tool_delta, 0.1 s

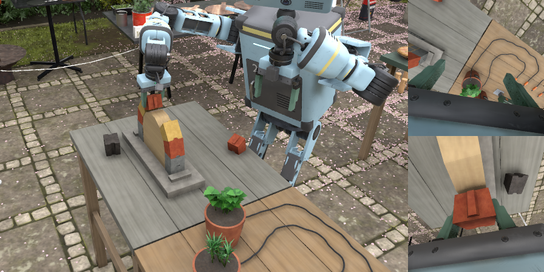R -168 702 1290, -12 97 20, -86 0 -51, 55. L 230 553 1054, 0 100 0, 75 0 -66, 110. Base. Camera 1771, 2 55 84, 100 -3 0

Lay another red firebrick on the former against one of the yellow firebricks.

R501499507500500500490 L500500500
